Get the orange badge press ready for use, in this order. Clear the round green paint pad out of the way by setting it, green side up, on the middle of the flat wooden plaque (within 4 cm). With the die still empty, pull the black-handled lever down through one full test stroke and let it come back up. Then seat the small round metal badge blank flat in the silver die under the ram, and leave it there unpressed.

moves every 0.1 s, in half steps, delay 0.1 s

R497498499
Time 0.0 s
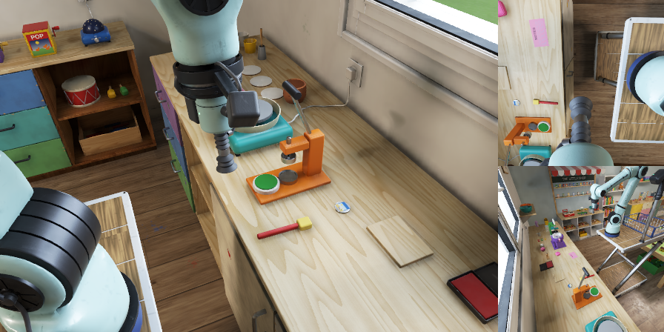C539 R492573340508599487420498441040e399495335

R498498501
R504500507503502498500
R512504516508506498500
R518508527512510497500e528490488
R523510540518516499500e538488482
R529514550521520500500e549486485
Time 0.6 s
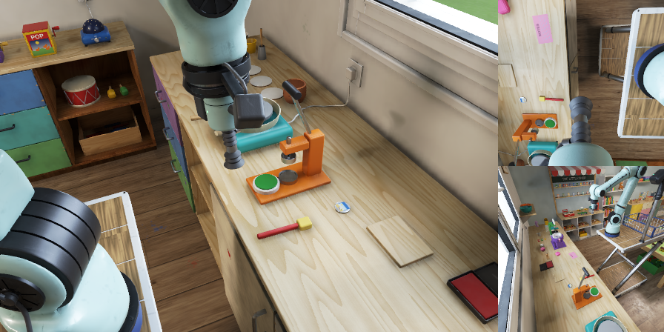C539 R494574343508599492417503444040e403493334

R535516563525526499500e557486487
R539520574529530502500e568486490
R542524587533536504500e579486493
R542526596535542508500e588490499
R543530605535546512500e594494510
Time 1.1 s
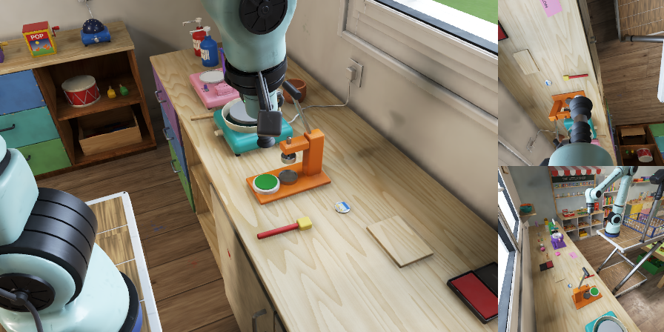C539 R506580365508598518404512475040e425489331

R542536615534552519500
R537542622534558522500
R534550629531562526500e602514544
R529558632529564529500e602522559
R520566632526566533500e595530572
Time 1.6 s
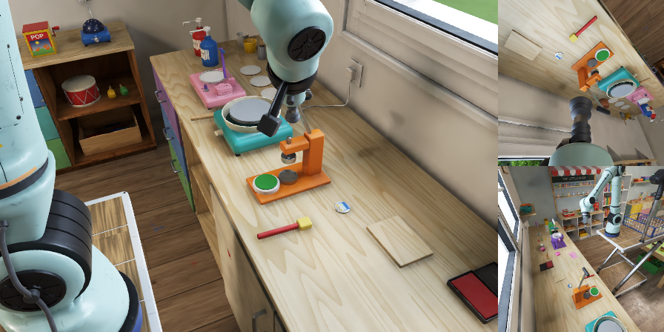C539 R517592399505590543405491529040e454492341

R513576629523570535500e588538583
R505586627517572537500e576548594
R496594620515572538500e565556603
R489602611511572535500e551562607
R480608600509572532500e538568608
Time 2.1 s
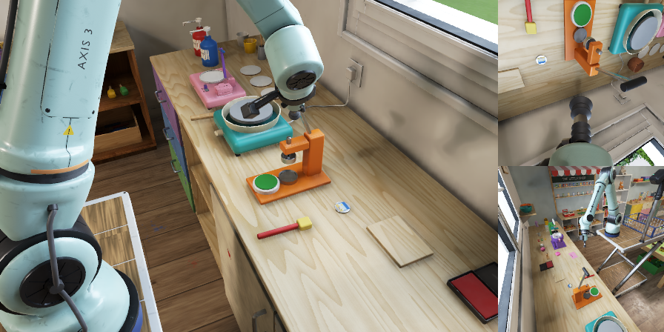C539 R519616433508584554452456576040e473506368

R471610589507570528500e523572607
R466610576505566525500
R463608563503562521500
R462604550503558517500
R458598539503554512500e483574582
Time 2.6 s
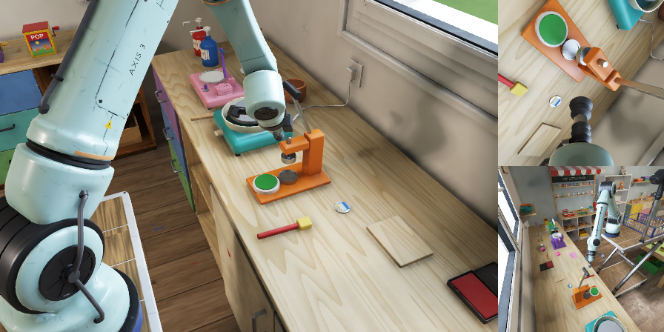C539 R511648455521585548517448584040e475527397

R459590529503550510500e475570572
R461580521504544507500e472566563
R465570511502538503500e470558552
R469558507501532502500e471550542
R476546503503526501500e475542533
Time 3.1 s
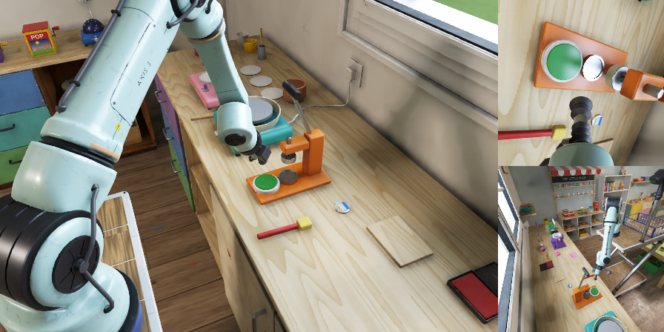C539 R501671462533586538554449567040e467544414

R480534502503520501500e480532526
R486524499502514499500e485524518
R492512498502506499500e492514510
R497502499500502500500e497504502
R499498498
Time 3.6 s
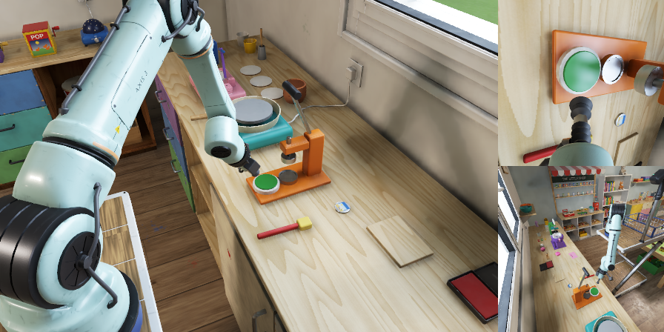C539 R497679462538586535563448558040e463550418

hold
hold
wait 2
R498496497
R498494497
hold
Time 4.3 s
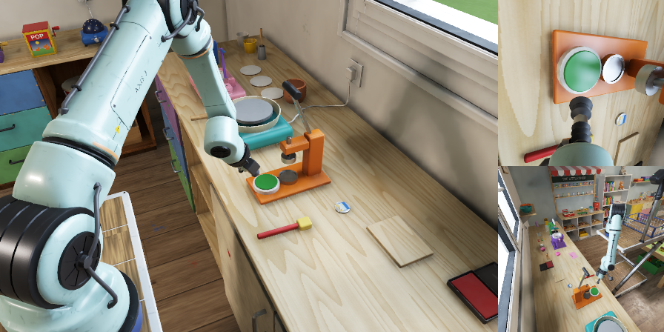C539 R497679462538586534563449558040e463549418

hold
hold
R502508499496500505500e504508502
R507518508493500509500e520518502
R512526516490500511500
R516530519489500513500e619538465
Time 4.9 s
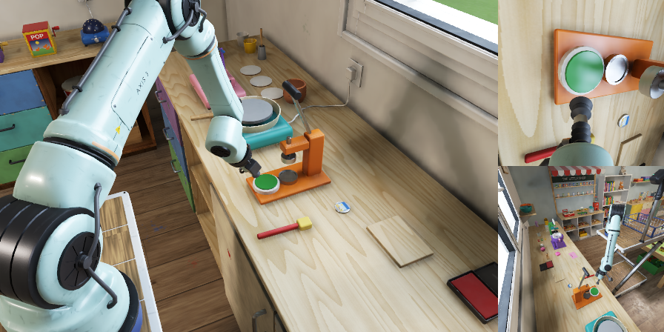C539 R498682464535588531565453560040e471553416

R517532518489500516500e625552457
R517534520487498517500e615566455
R518534519487498517500
R515526514491500512500
R511518510
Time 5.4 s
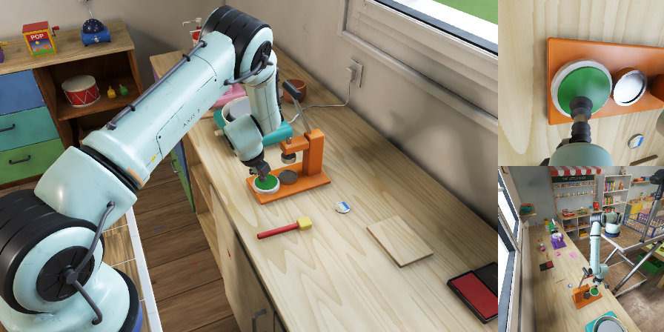C539 R503691469522596519571471564040e497569407

R509514507
R507510508
hold
R500500500
hold
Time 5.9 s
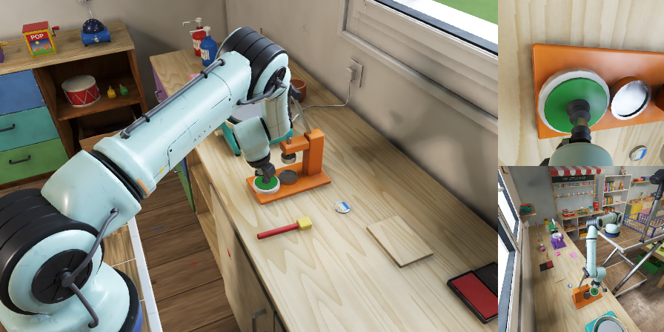C539 R505694471521596519571472564040e499573406

R499500498500500500460
hold
hold
hold
hold
hold
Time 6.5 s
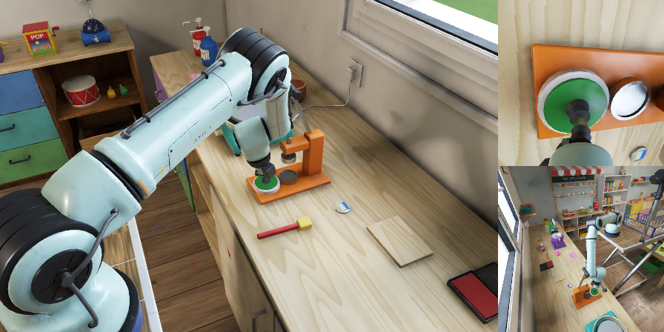C539 R505694471520596519571472564000e499573406

hold
hold
hold
hold
R496488498502500496500
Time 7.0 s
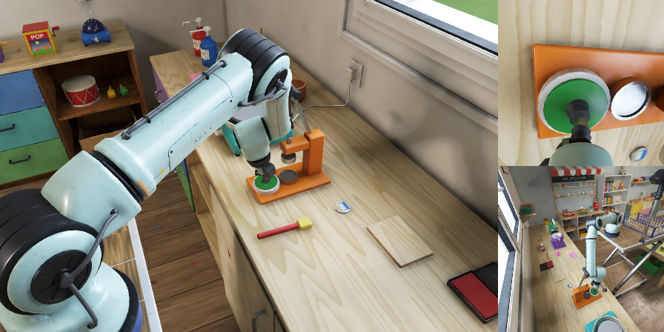C539 R505694471520596518572473564000e499573406

R493474492505500493500
R494452482508500490500
R500440468513502490500
R520446447514502492500
R539460428513504495500
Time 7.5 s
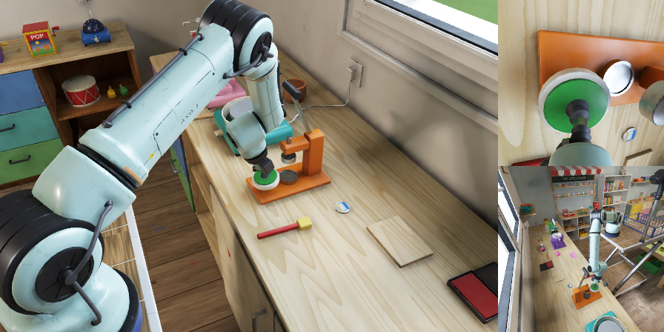C539 R505684466526593526570463561000e493560407

R550472424512504497500e444446512
R552478427511504498500e415466536
R563478433508506498500e432484531
R574480440506506499500e485494506
R583488444503506498500e536500479
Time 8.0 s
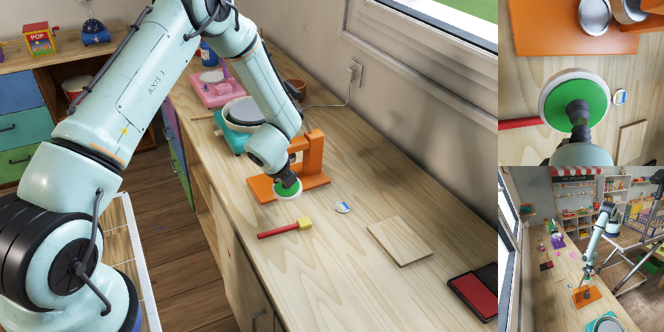C539 R521677446529590534572456554000e478548411

R587494451501506497500e562504464
R590498456497508499500e549514476
R592500462496508500500e516528504
R593502469495508499500e498542524
R593504473494508497500
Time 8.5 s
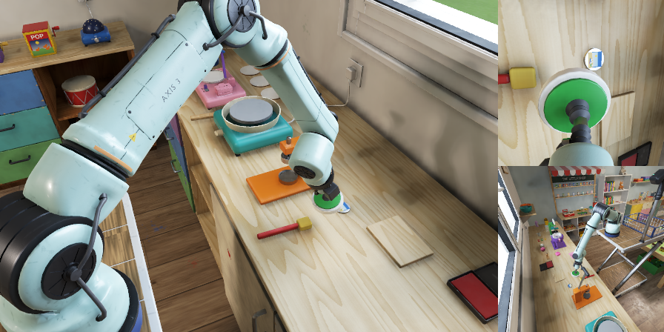C539 R546677433531590531575457550000e487551406

R595506472494506497500
R595506472495506499500
R590504472495508499500
R583504475495508499500
R561504481495504499500
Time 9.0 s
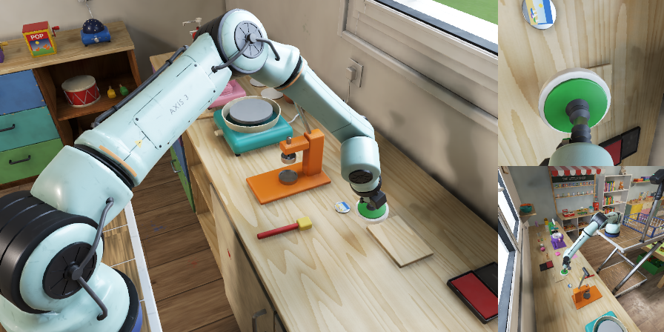C539 R572679426533592522579460548000e490566411

R539502487496502498500
R519498493
hold
hold
hold
hold
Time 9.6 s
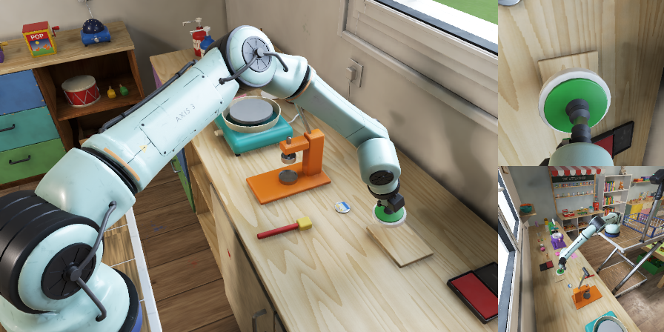C539 R580680423534592520579461547000e494573410

hold
R498498501
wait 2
R507508496500500504500
R514518492498500508500
R524530486495500512500
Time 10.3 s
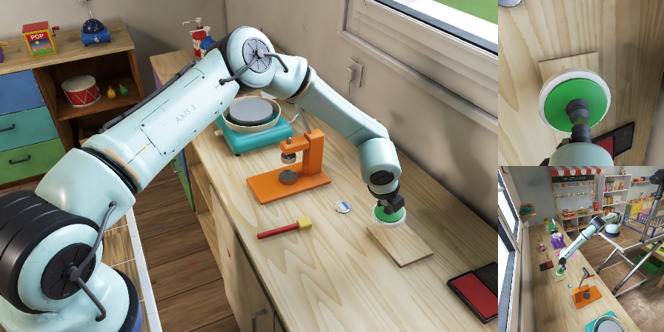C539 R581682423531593519580463547000e495576410

R531540482493500516500
R528542481493500516500
R521534488495500512500
R514526492500500507500
R506518494
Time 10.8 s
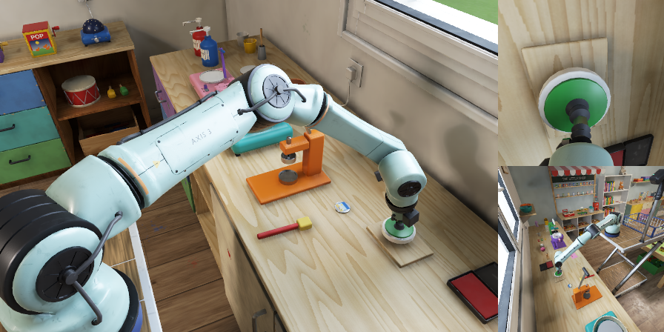C539 R587691420519597514584476549000e502590406

R501514497500500500500
R498512501
R500506500
R500500500500500500530
hold
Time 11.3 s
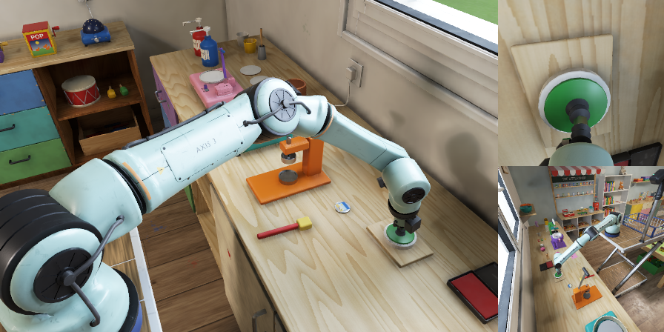C539 R588695419518598513584478549000e504594404

hold
hold
hold
hold
R495486499
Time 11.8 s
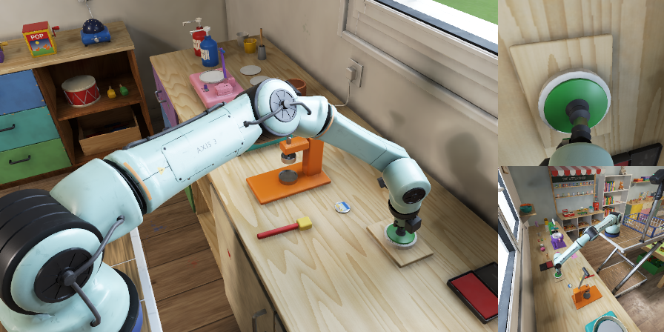C539 R588696419517598513584478549040e504594404

R490470499502500499500
R481448507504498495500e480448517
R469430518505496493500e468428524
R458422532508496490500e459416524
R451424543511494487500
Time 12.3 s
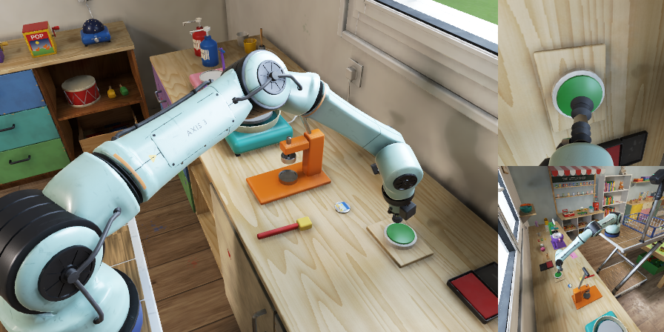C539 R583683422521596517582473550040e499583407

R448424549512494486500
R448424549512494486500
R449426548509494488500
R448426549508494490500
R448424549504494495500
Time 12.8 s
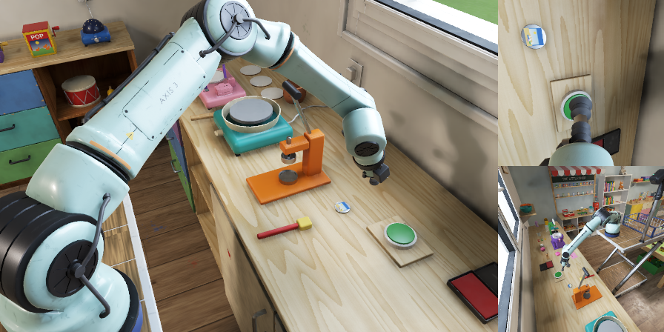C539 R569663436532590529575458551040e486559411

R448424549499494498500
R448426549497494502500e429470521
R449426548495494507500e432476519
R449426548491494512500e439484515
R448424549487492517500
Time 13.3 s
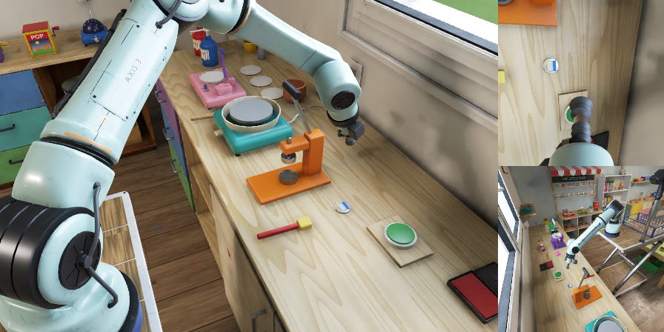C539 R553640451527592528573462557040e464546415

R447424548484492521500
R448428547481494523500
R450428545480494526500
R449428548481492527500
R449434548481492527500
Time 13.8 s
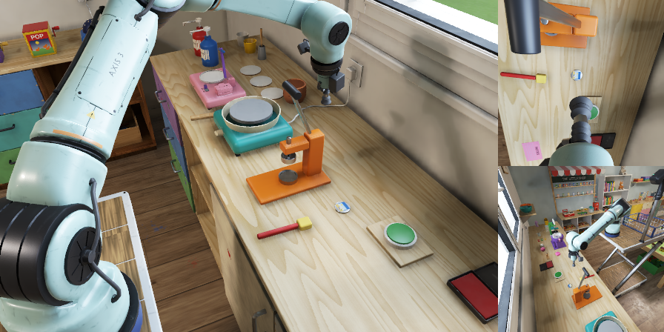C539 R539620465503599512574490566040e459544416

R445448549478494527500
R443474550479496524500
R448496547483496522500
R459506533487498517500
R474508520492500510500
